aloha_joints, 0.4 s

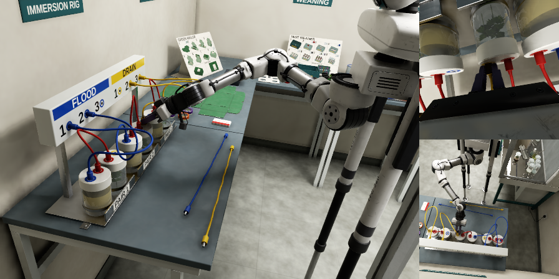R joints 54 101 -105 103 42 -45 78, 921 -32 150, 81 1 -58, -1 100 0, 14. Torso joints 686. Camera 484 960 668, 16 -86 -48, -97 -22 8
[0.935, 1.768, -1.825, 1.805, 0.731, -0.792, 1.363, 0.12, 0.686]

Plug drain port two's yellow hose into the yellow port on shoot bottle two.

[0.938, 1.762, -1.823, 1.809, 0.716, -0.794, 1.370, 0.26, 0.687]
